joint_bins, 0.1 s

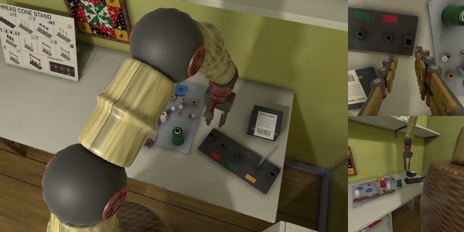R joints 41 28 32 90 -1 30 -5, 461 -371 1003, -1 -1 -100, 57 82 -1, 30. Torso joints 412. Base. Camera -15 -197 1931, 49 -2 -87, -13 -99 -4

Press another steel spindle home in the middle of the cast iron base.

121 132 126 123 128 131 132 58 128 128 128 128
